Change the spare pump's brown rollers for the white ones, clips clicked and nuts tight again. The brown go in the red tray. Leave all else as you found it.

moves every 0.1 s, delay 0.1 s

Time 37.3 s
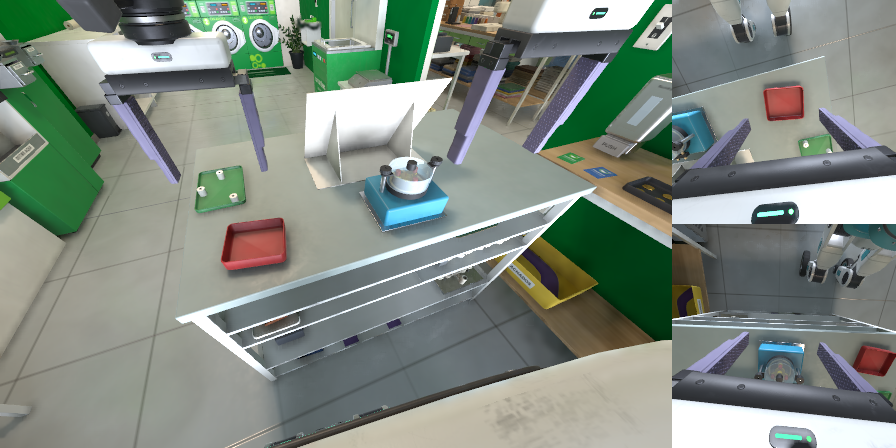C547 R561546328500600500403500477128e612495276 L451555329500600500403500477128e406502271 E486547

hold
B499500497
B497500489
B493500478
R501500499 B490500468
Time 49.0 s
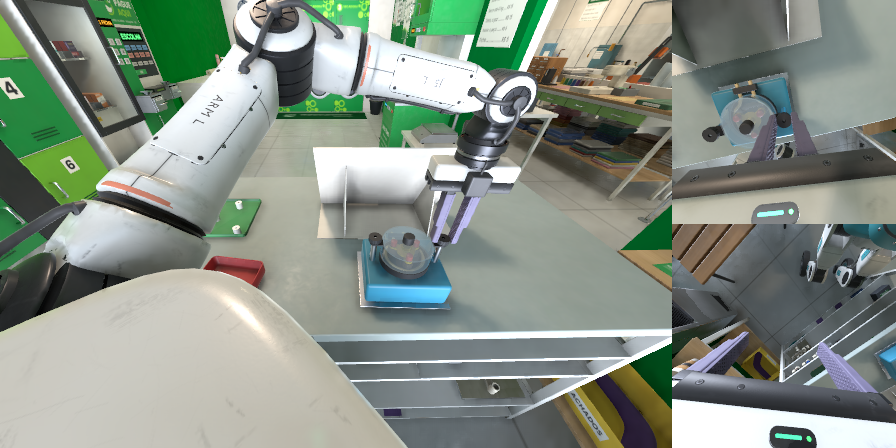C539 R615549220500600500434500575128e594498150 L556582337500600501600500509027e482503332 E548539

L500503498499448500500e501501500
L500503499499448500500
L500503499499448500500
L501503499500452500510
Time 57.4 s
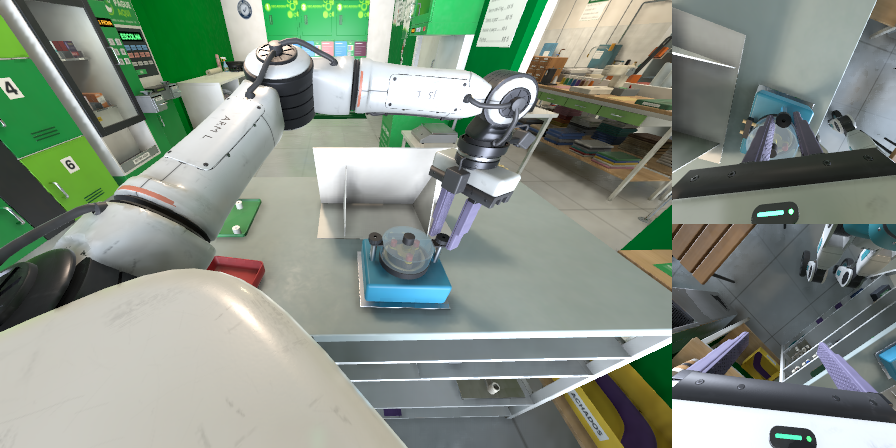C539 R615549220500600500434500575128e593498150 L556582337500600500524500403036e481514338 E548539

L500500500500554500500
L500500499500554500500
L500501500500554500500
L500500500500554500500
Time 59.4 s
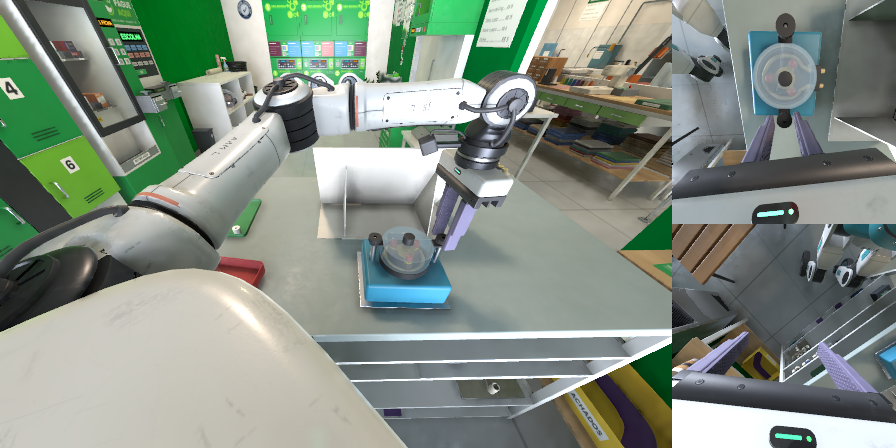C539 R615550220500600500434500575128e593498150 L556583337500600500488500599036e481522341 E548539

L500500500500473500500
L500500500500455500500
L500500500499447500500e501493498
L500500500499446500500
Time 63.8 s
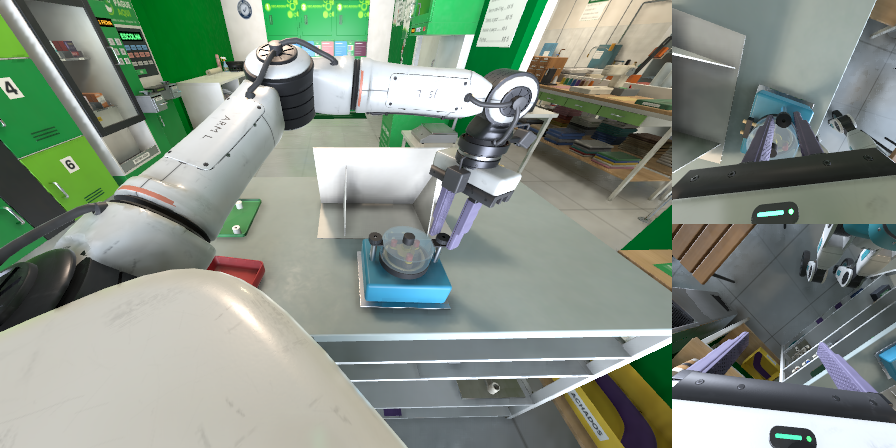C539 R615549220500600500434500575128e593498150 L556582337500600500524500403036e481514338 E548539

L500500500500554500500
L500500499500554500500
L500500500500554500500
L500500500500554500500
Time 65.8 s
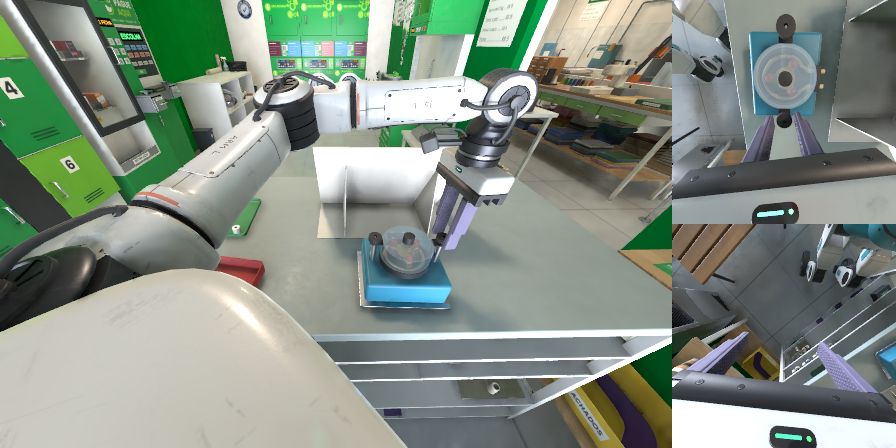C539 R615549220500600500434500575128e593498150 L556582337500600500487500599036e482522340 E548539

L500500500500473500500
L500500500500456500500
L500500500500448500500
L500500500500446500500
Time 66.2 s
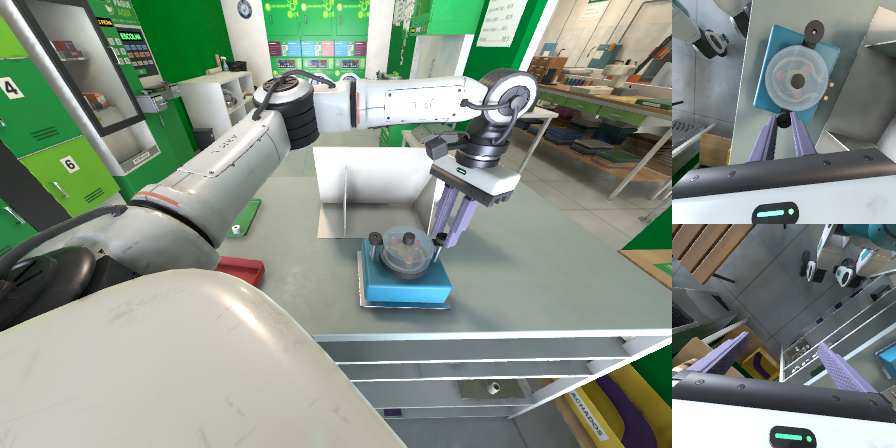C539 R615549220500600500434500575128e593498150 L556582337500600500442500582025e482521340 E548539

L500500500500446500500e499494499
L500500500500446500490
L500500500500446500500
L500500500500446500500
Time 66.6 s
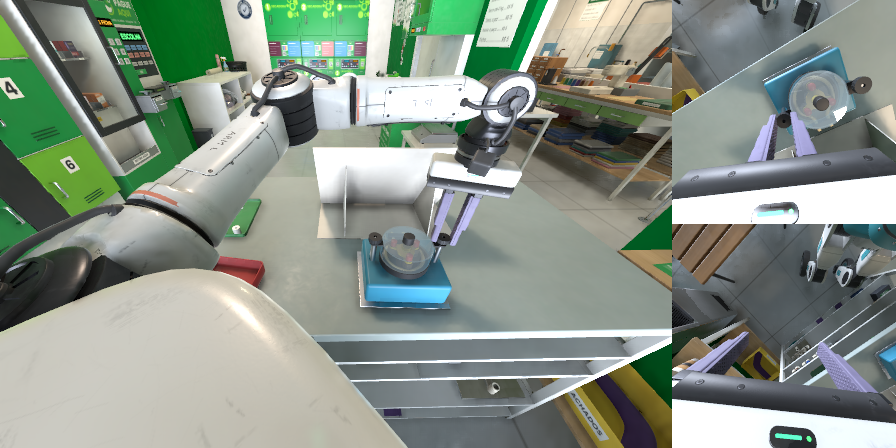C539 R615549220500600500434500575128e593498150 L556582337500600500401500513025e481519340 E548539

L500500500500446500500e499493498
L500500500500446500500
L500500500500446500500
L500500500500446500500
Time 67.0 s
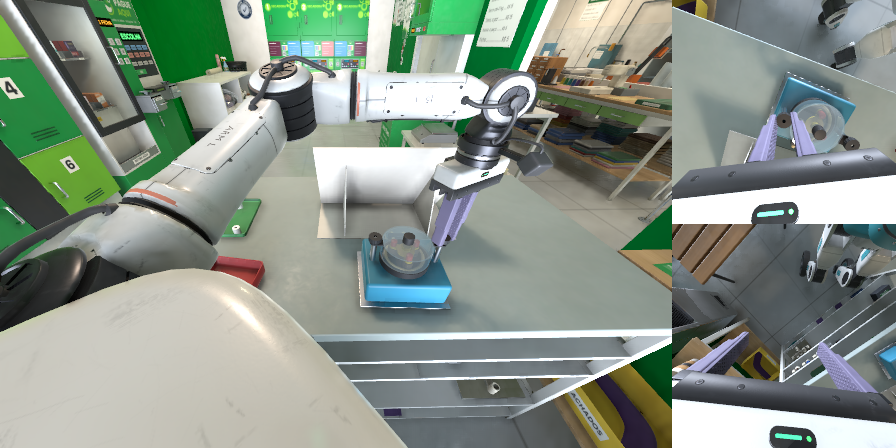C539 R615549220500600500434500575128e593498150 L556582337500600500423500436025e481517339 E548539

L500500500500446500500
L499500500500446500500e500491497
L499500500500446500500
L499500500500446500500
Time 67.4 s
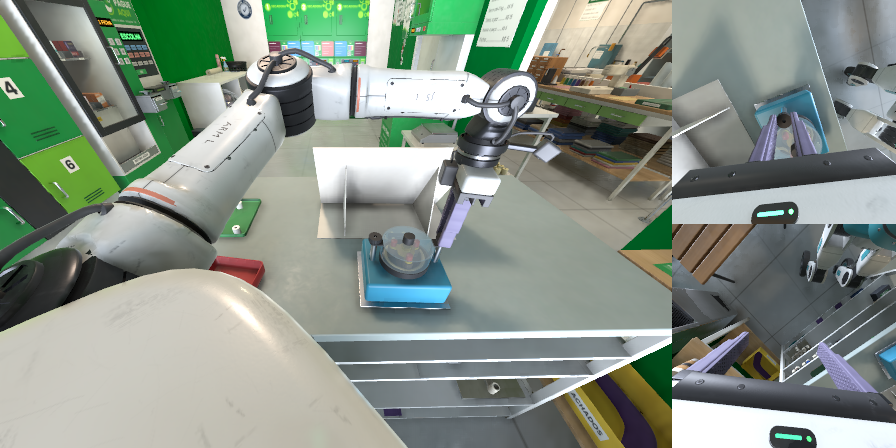C539 R615549220500600500434500575128e593498150 L556582337500600500495500400025e481513338 E548539

L500500499500446500500
L500500499500446500500
L500500499500446500500
L499500499500446500500e501490496
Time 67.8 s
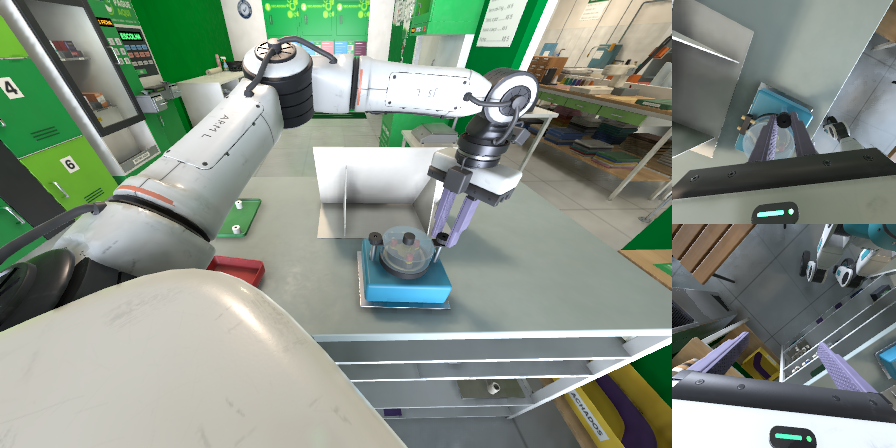C539 R615549220500600500434500575128e593498150 L556582337500600501570500429025e481511337 E548539

L500500499499446500500
L500500499499446500500
L500500499500446500500
L500500499500446500500
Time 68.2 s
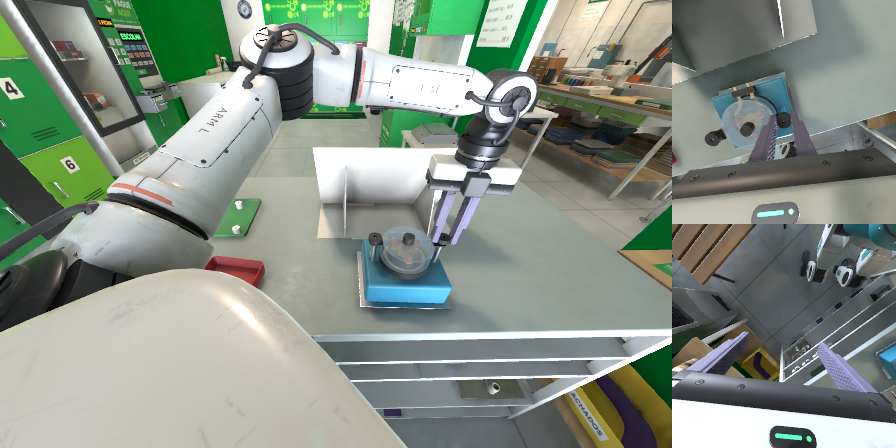C539 R615549220500600500434500575128e594498150 L556582337500600500600500503025e482508335 E548539

L500500499500446500500e501489494
L500500499500446500500
L500500499500446500500
L500500499500450500511
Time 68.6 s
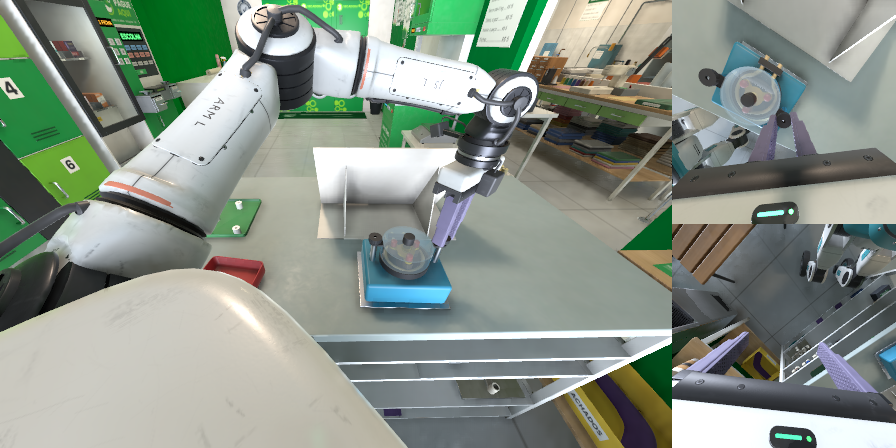C539 R615550220500600500434500575128e594498150 L556582337500600500565500576025e482503333 E548539

L500500499500472500500
L500500499500498500500
L500500500500525500500
L500500501500545500500
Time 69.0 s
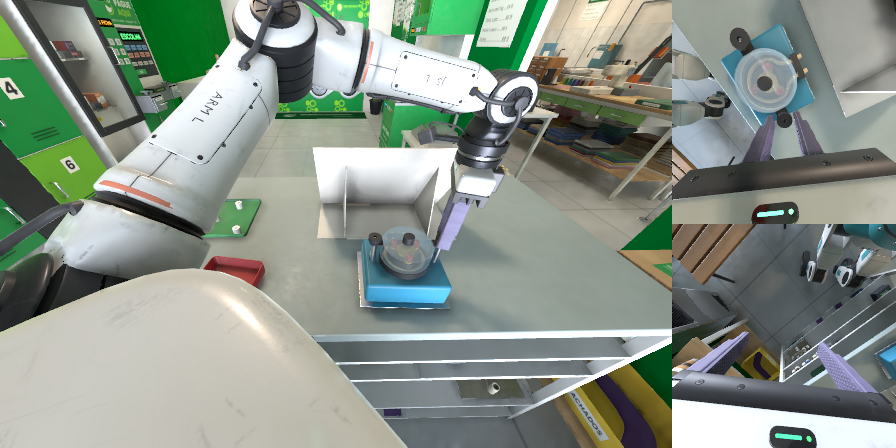C539 R615550220500600500434500575128e593498150 L556582336500600500543500590036e482503333 E548539

L500500501500553500500
L500500501500554500500
L500500500500554500500e499506503
L500500500500554499500
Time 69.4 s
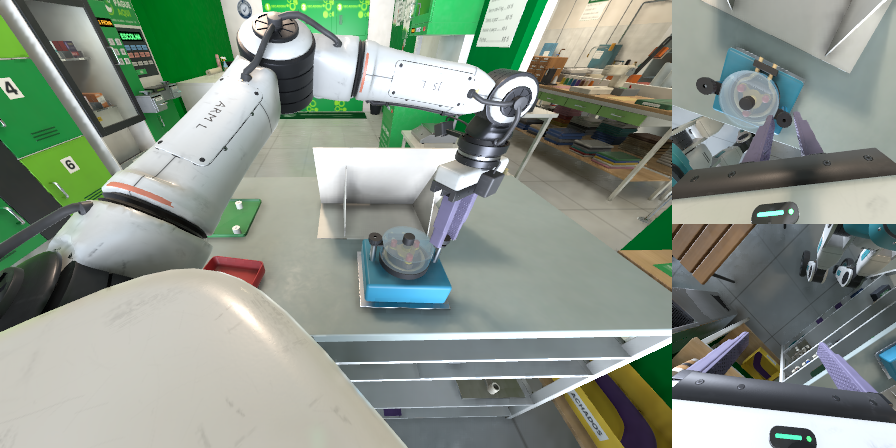C539 R615550220500600500434500575128e593499150 L556582337500600500595500532036e482507335 E548539

L500500500500554500500
L500500500500554500500
L501500500500554500500
L500500500500554500500
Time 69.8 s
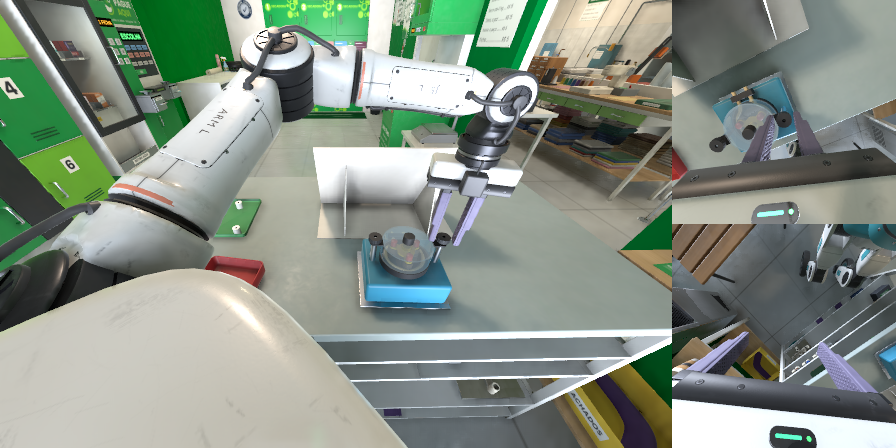C539 R615549220500600500434500575128e593498150 L556582337500600500588500452036e481511337 E548539

L500500500500554500500e499505502
L500500500500554500500
L500500500500554500500
L500500500500553500500
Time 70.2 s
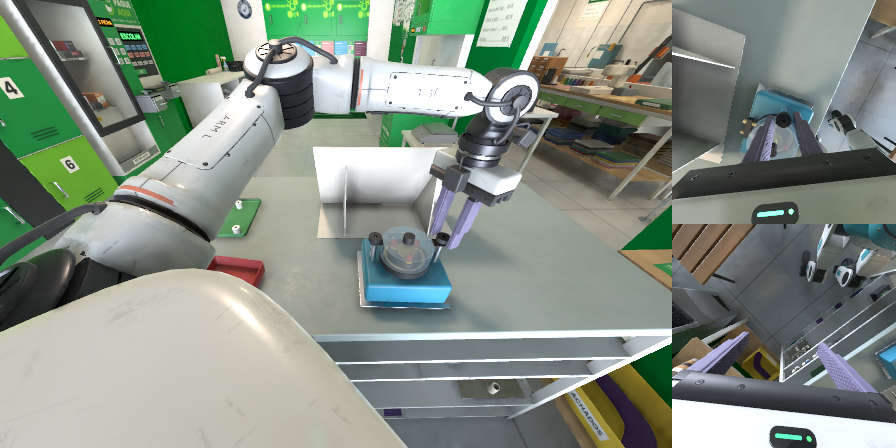C539 R615549220500600500434500575128e593498150 L556582337500600500524500403036e481514338 E548539

L500500500500553500500
L500500500500554500500e499504502
L500500500500554500500
L500500500500554500500
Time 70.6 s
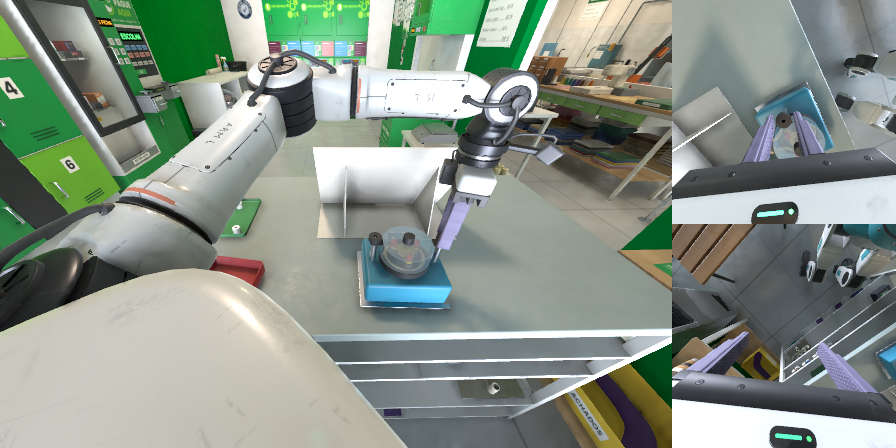C539 R615549220500600500434500575128e593498150 L556582337500600501446500416036e481516339 E548539

L500501500500554500500
L500500500500554500500
L500500500500554500500e501504501
L500500500500554501500
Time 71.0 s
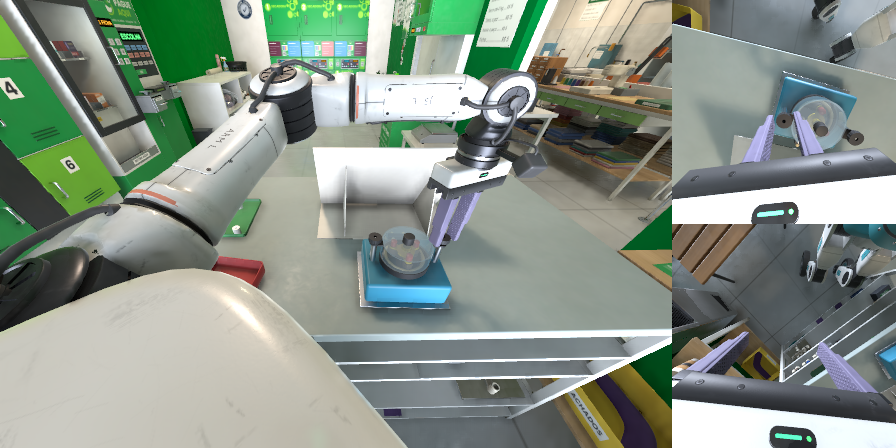C539 R615549220500600500434500575128e593498150 L556582337500600500401500483036e481519340 E548539

L500500500500554501500
L500500500500554500500
L500500500500554500500e498503501
L500500500500554500500
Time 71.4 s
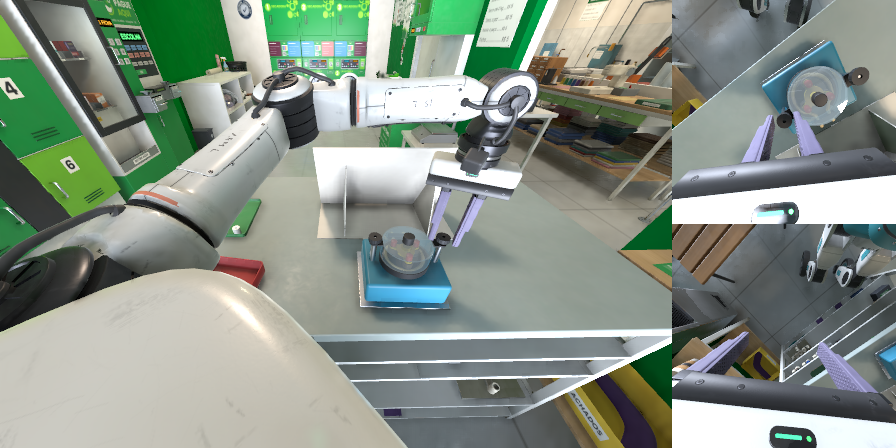C539 R615549220500600500434500575128e593498150 L556582337500600500421500561036e481521340 E548539

L500500500500554500500
L500500500500550500500
L500500500500531500500
hold
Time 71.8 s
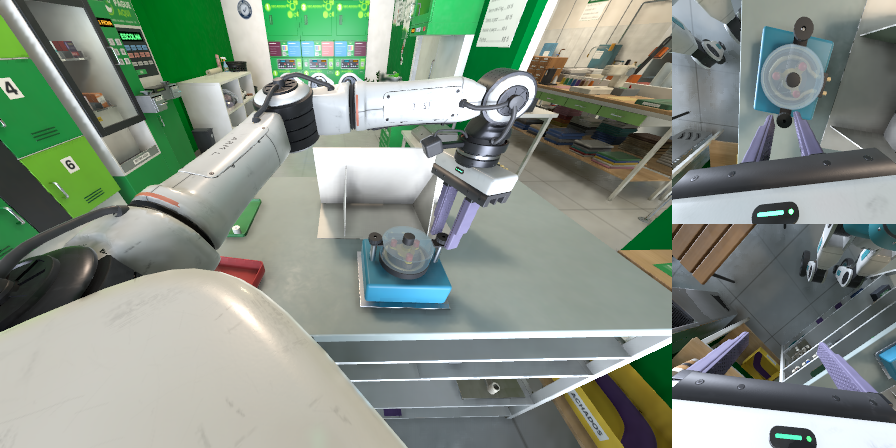C539 R615549220500600500434500575128e593498150 L556582337500600500484500599036e482523341 E548539

hold
L500500500501500500500
hold
hold
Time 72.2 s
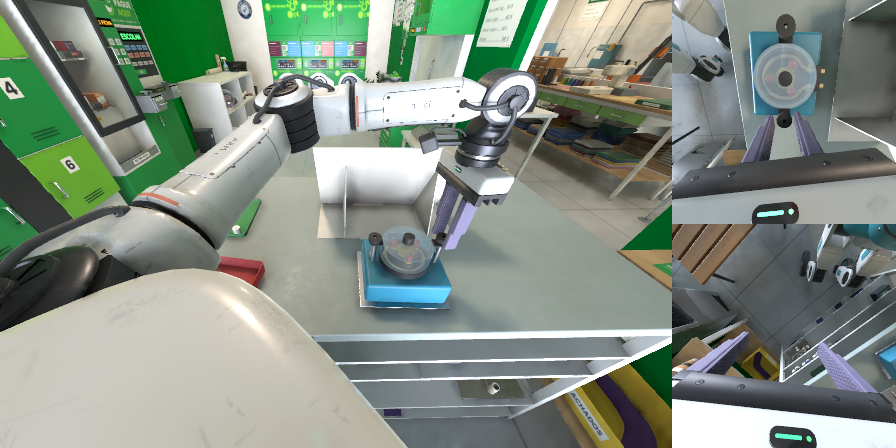C539 R615549220500600500434500575128e593498150 L556582337500600500488500599036e482523341 E548539

L500500500500497500481
L500500500499491500500
L500500500499474500500e500495499
L500501500500457500500
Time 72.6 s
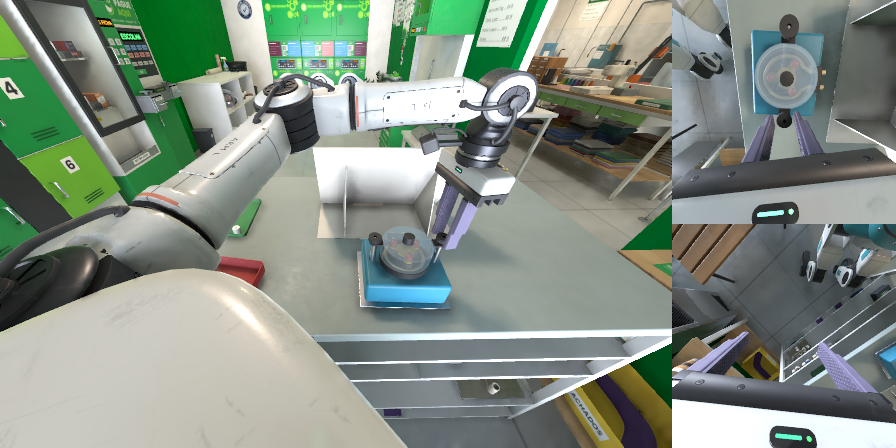C539 R615549220500600500434500575128e593498150 L556582337500600500477500597035e482522340 E548539

L500500500500450500500
L500500500500448500500
L500500500500448500500
L500500500500448500500e500494498
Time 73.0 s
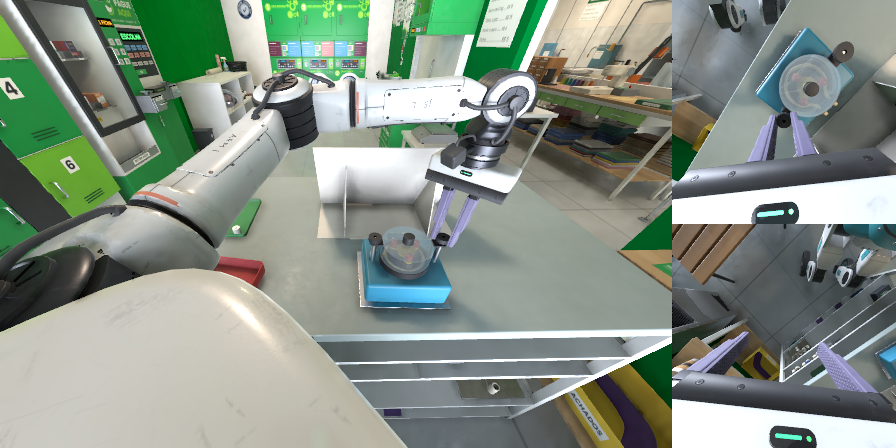C539 R615550220500600500434500575128e593498150 L556582337500600500416500554025e481521340 E548539

L500500500500448500500
L500500500500448500500
L500500500500448500500
L500500500500448500500
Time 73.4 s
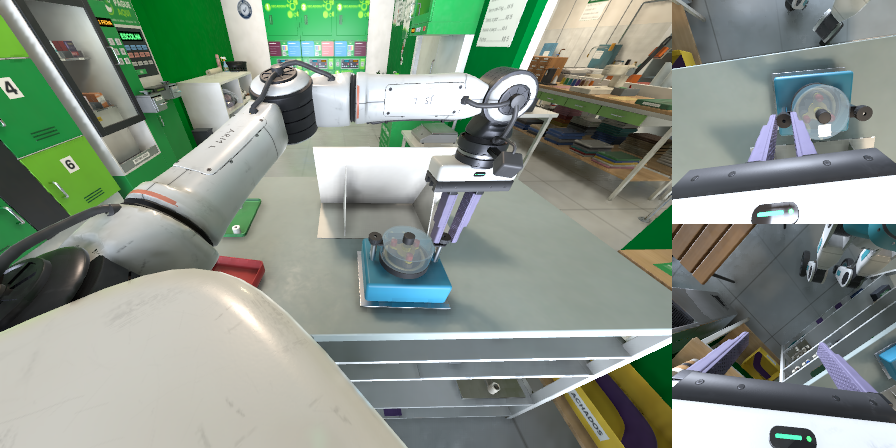C539 R615549220500600500434500575128e593498150 L556582337500600500402500478025e481518339 E548539

L500500500500448500500e500492498
L500500500500448500500
L500500500500448500500
L500500500500448500500
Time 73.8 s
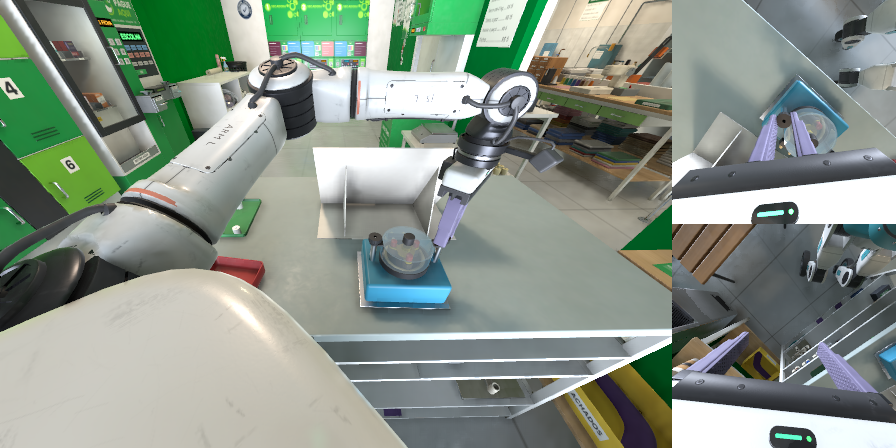C539 R615549220500600500434500575128e594498150 L556582337500600500447500415025e481516339 E548539

L500500500500448500500
L500500500500448500500e499492497
L500500500500448500500
L500500499500448500500
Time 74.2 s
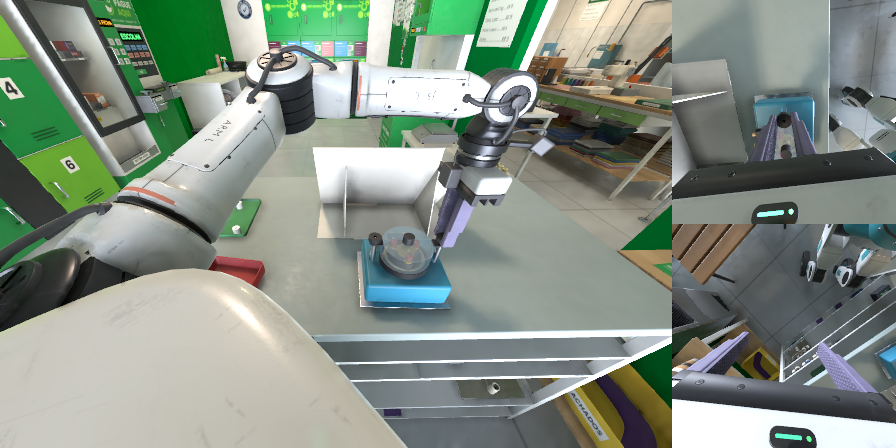C539 R615549220500600500434500575128e594498150 L556582337500600500524500403025e481513338 E548539

L500500499500448500500
L500500500500449500500
L500500500500449500500e500491496
L500500500500448500500
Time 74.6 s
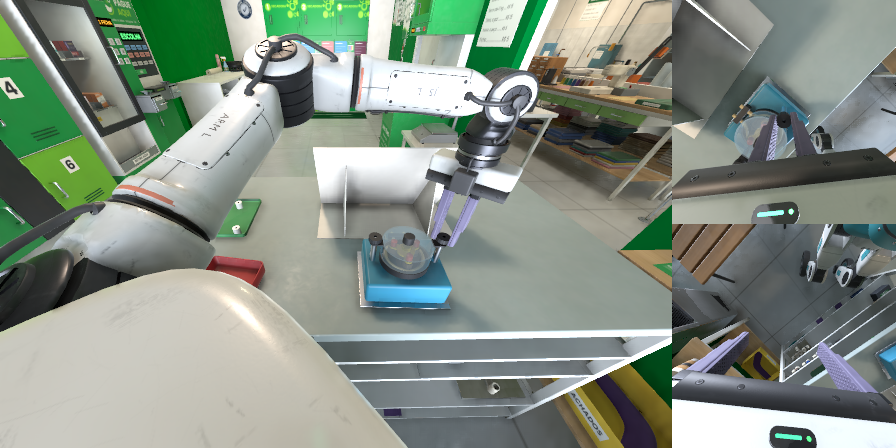C539 R615549220500600500434500575128e593498150 L556582337500600500586500448025e481510336 E548539

L500499500500448500500
L500499500500448500500
L500499500500448500500
L500499500500452500500
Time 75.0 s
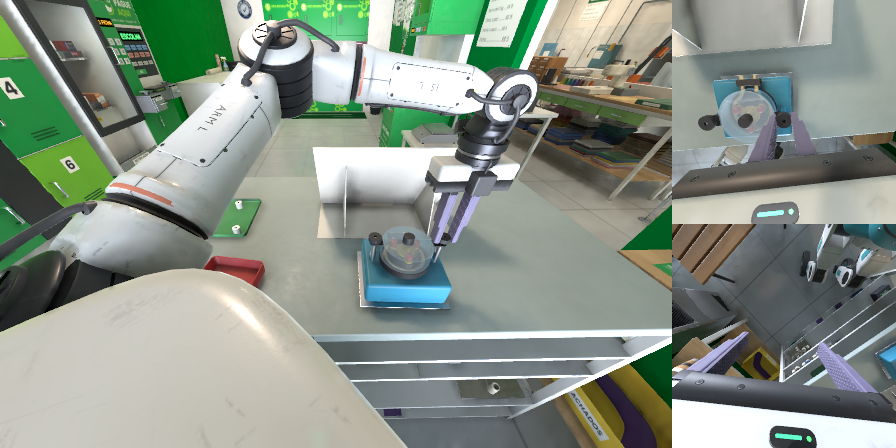C539 R615549220500600500434500575128e593498150 L556582337500600500597500525025e482507335 E548539

L500499500500470500500
hold
L500500500
L500500500500500500500
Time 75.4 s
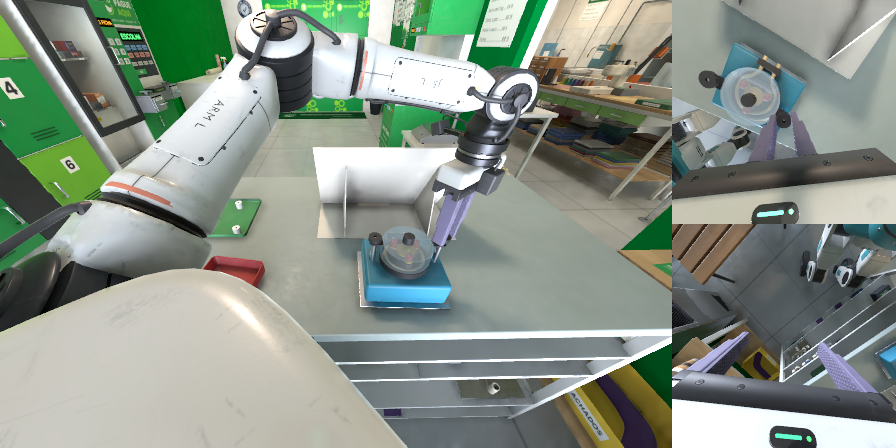C539 R615549220500600500434500575128e593498150 L556582337500600500581500558025e482506334 E548539

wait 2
L500498500
L500495500
L500493500
L500494500
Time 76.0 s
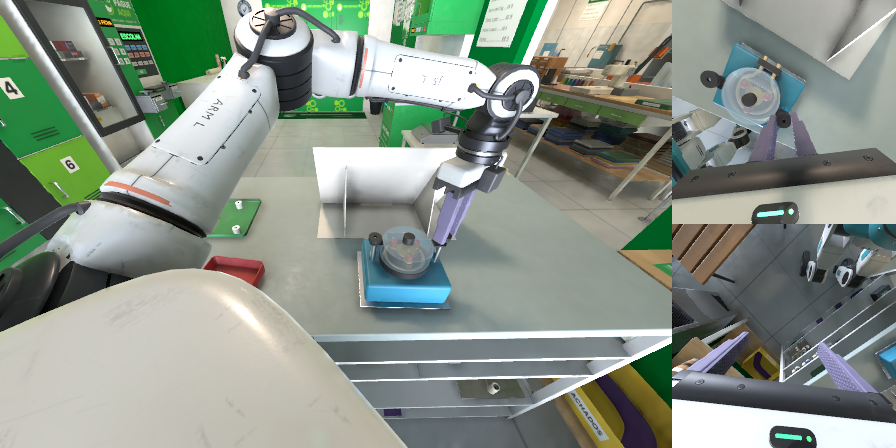C539 R615549220500600500434500575128e593498150 L556580337500600500581500558025e481505334 E548539

hold
hold
hold
L498498500500504500500
L496496500500508500500e496496499
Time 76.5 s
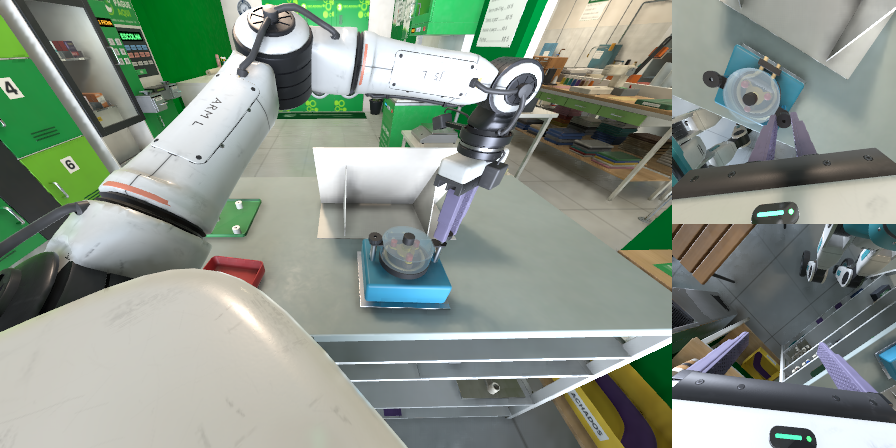C539 R615549220500600500434500575128e593498150 L556579337500600500582500557025e481505334 E548539

L489494501500512500500
L480493503500516500500
L470492504500518500500
L461493505500518500500
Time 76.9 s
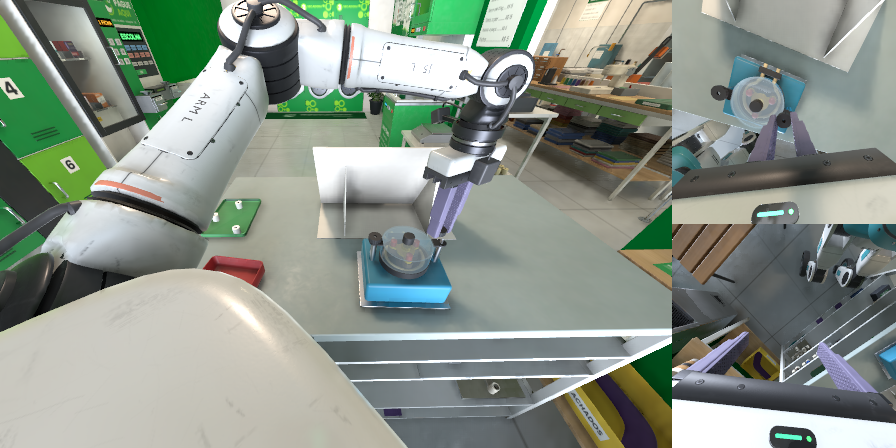C539 R615549220500600500434500575128e593498150 L550576338500600500592500539025e472503336 E548539

L454494506500517501500
L450496507500517501500
L448499507499517501500
L447502507500517501500
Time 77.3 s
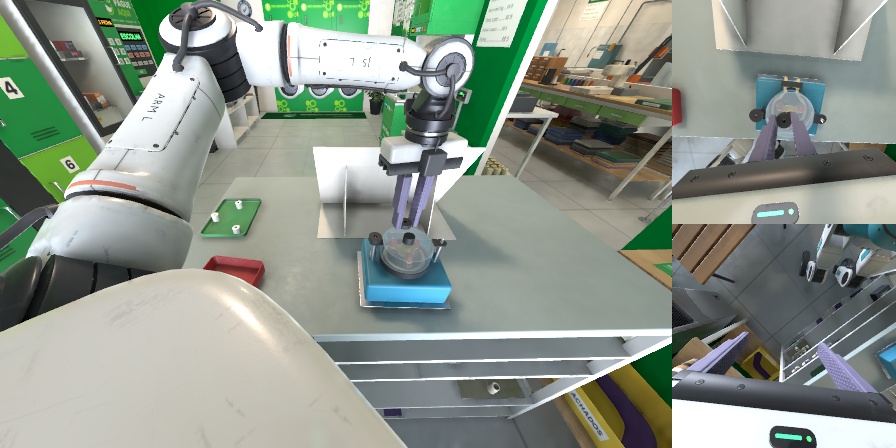C539 R615549220500600500434500575128e593498150 L529574341501600500599499513025e451506340 E548539

L447506507500516501500
L447509507500515501500e451521497
L448513508500515502500
L450517507500516502500
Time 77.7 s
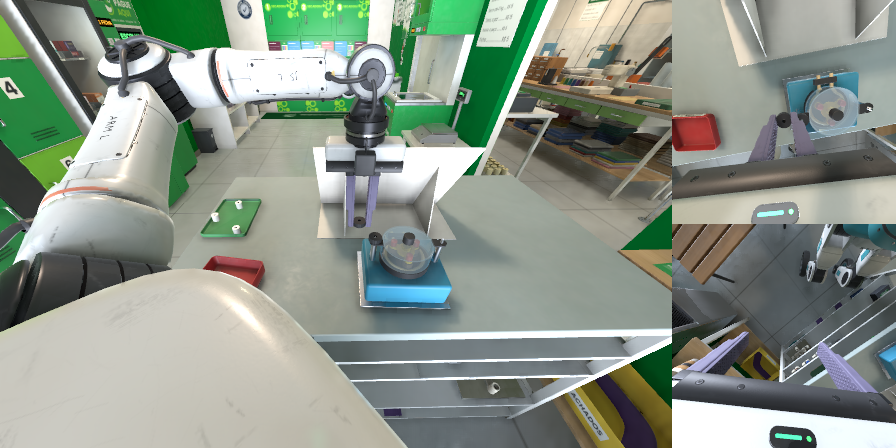C539 R615549220500600500434500575128e594498150 L506577344501600501599499489025e428517339 E548539

L452523507500516501500
L455529507500516501500
L461536505500516501500
L467541504500515501500
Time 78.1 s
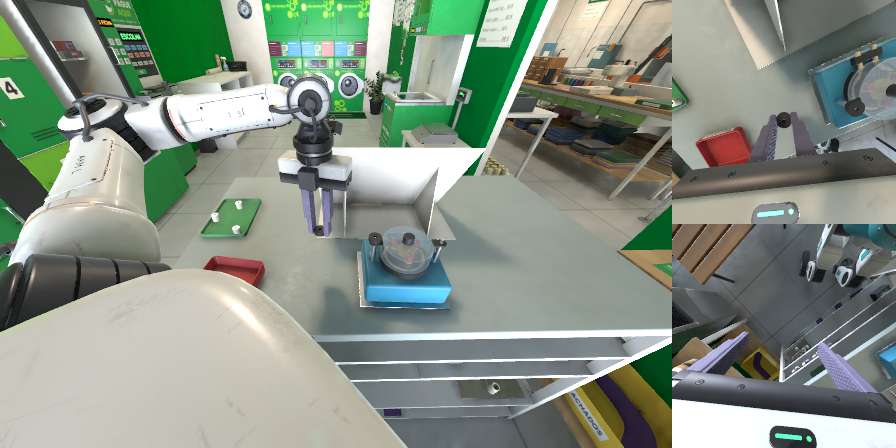C539 R615549220500600500434500575128e594498150 L486588347501600500593499464025e411534333 E548539

L475544504500515501500
L483545503500514501500
L491540501500511500500
L496531500500508500500
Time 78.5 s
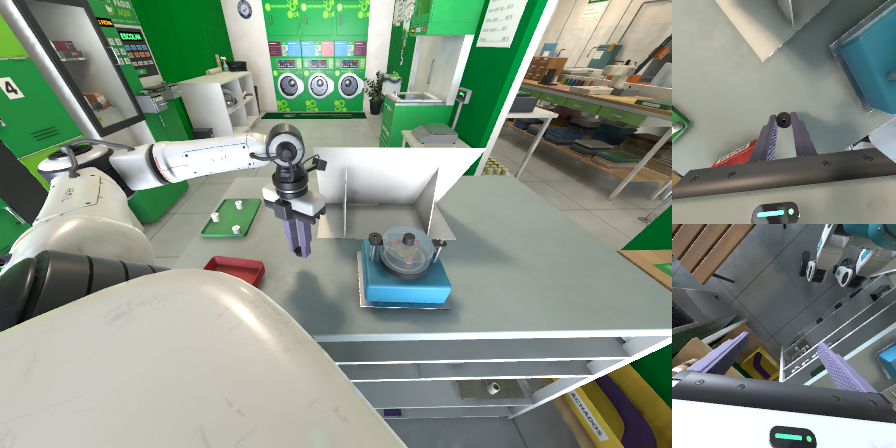C539 R615549220500600500434500575128e594498150 L476608348500600500583500445025e404543328 E548539

L499518501
L500508500501501499515
L500502500
L500500500500500500500
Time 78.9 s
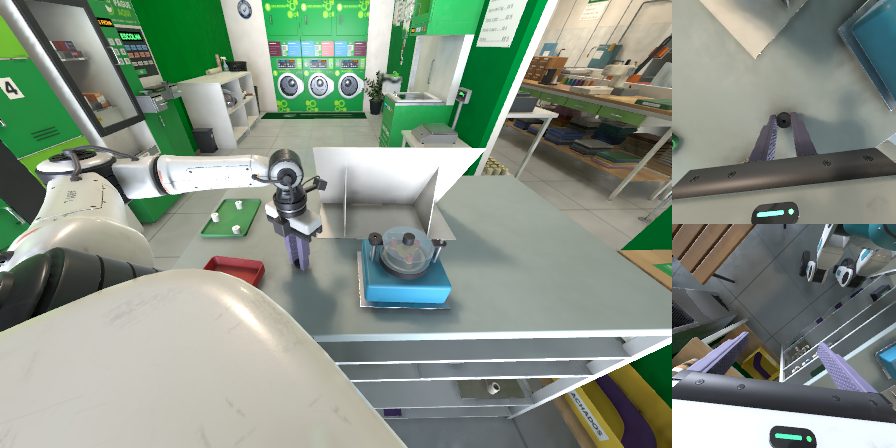C539 R615549220500600500434500575128e593498150 L475615348500600500580500440025e403543328 E548539

hold
hold
hold
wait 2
L500498500
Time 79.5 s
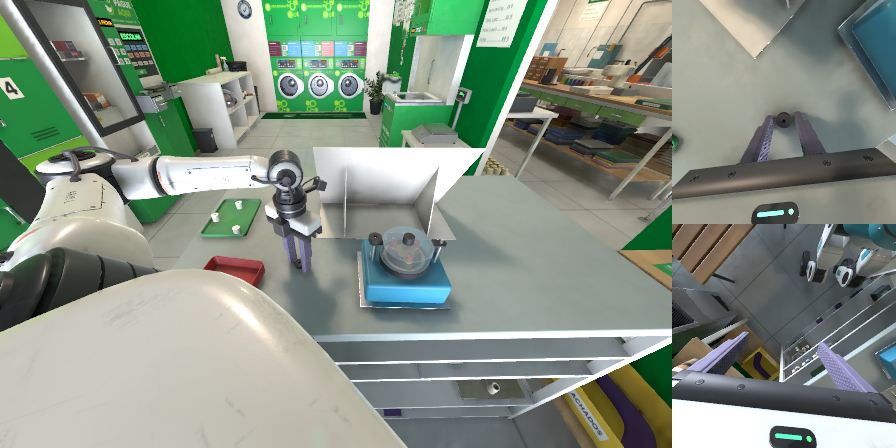C539 R615549220500600500434500575128e593498150 L475615348500600500580500440040e403543328 E548539

L500495500
L502488500500504500500
L506481499500509500500
L514472497500513500500
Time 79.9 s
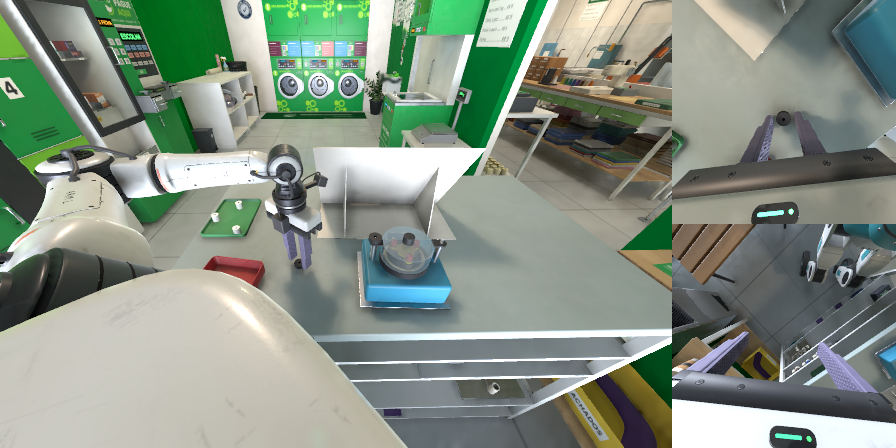C539 R615549220500600500434500575128e594498150 L477610348500600500576500435040e404542328 E548539

L521465495500515500500
L528463494500515500500
L532464493500514500500
L534466492500513500500
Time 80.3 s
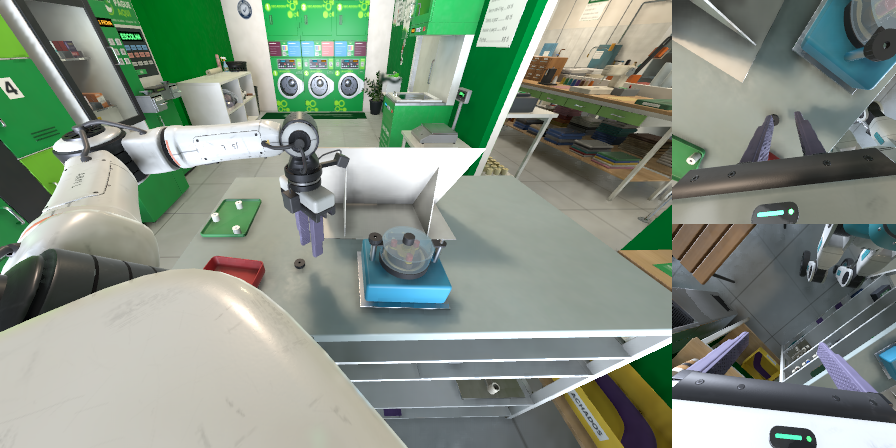C539 R615549220500600500434500575128e593498150 L488594345500600501560500420040e414533335 E548539

L536468492499513500500
L538470492499514500500
L539472491500515500500
L539476491500515500500
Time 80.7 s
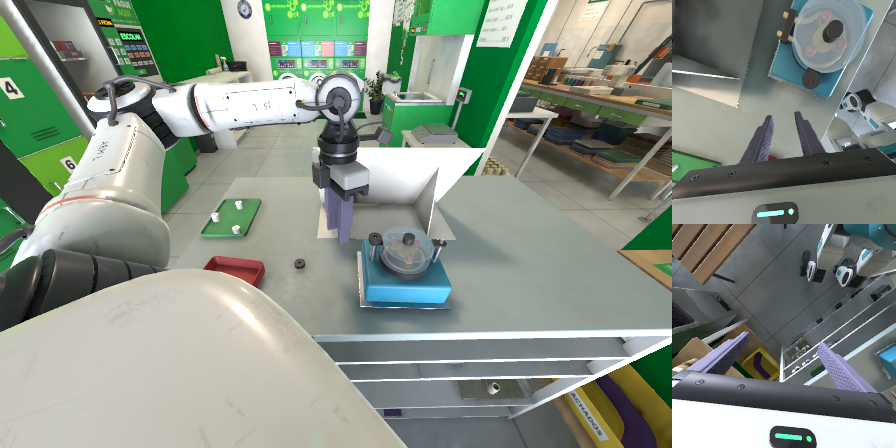C539 R615549220500600500434500575128e593498150 L505580342500600500541500409040e430520341 E548539

L538480492500516499500
L532489493500516499500
L524498495500515500500
L514504497500513499500
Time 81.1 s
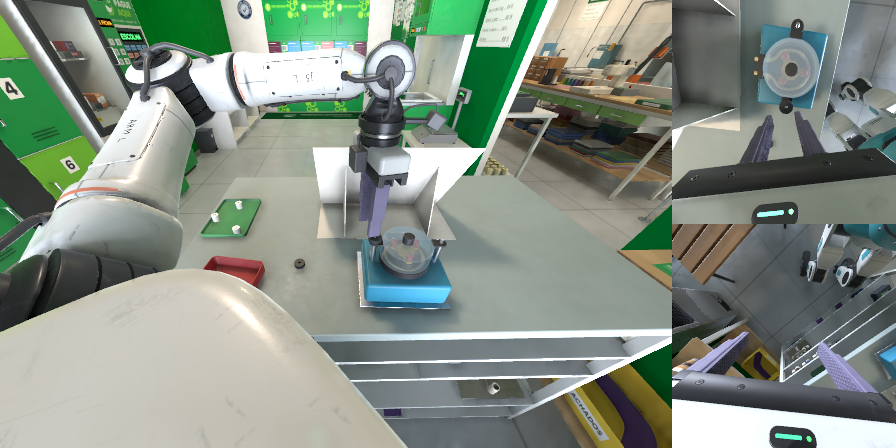C539 R615549220500600500434500575128e593498150 L519575338499600500518500402040e444514342 E548539

L506507499500509499500
L501506500500505500500
L501504500
hold
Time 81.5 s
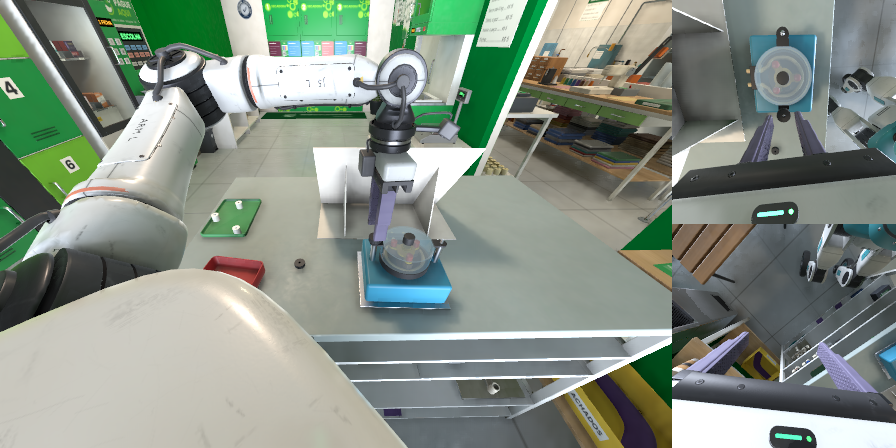C539 R615549220500600500434500575128e593498150 L520577338500600500509500400040e446514343 E548539

L500501500
L499501500
hold
hold
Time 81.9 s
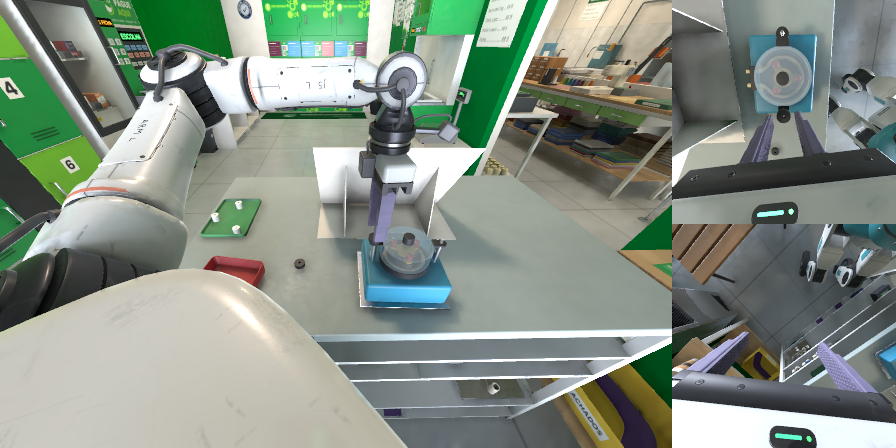C539 R615549220500600500434500575128e594498150 L520578338500600500509500400040e446515343 E548539

hold
L500505500
L500511501
L500512501
L500510500500500499477
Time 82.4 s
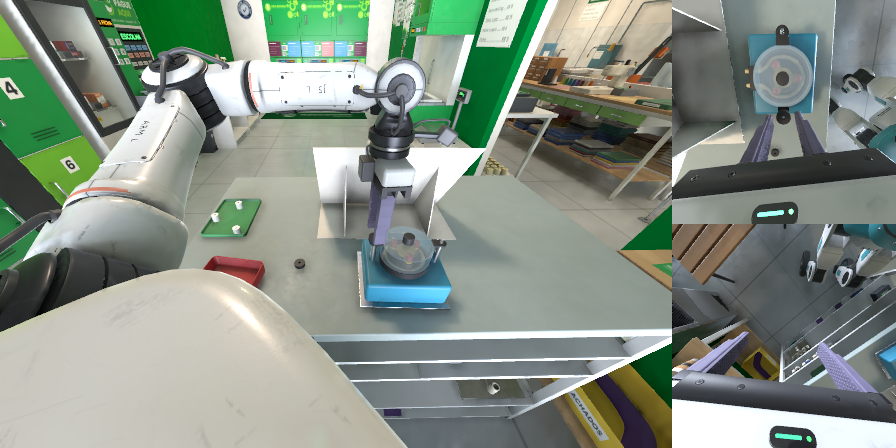C539 R615549220500600500434500575128e593498150 L520581338499600500509500400040e446516343 E548539

L500507500
L500503500
hold
hold
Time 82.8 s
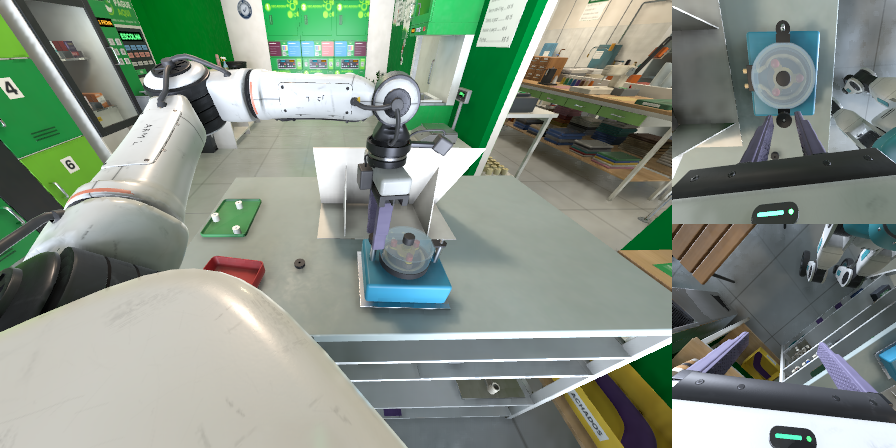C539 R615549220500600500434500575128e594498150 L520583338500600500509500400036e445517343 E548539

L500500500
hold
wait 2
L500500500500479500500e501494498
L500500500500457500500
